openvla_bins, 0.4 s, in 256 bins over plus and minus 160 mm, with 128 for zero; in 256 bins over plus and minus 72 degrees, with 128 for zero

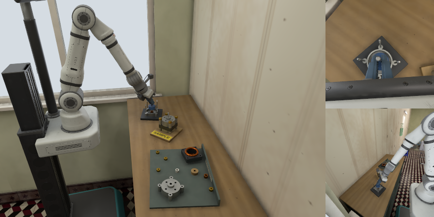R -67 -38 1416, 37 54 76, 75 31 -58, 7. Camera 735, -1 -88 -48

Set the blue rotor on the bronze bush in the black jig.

127 134 134 128 128 128 1
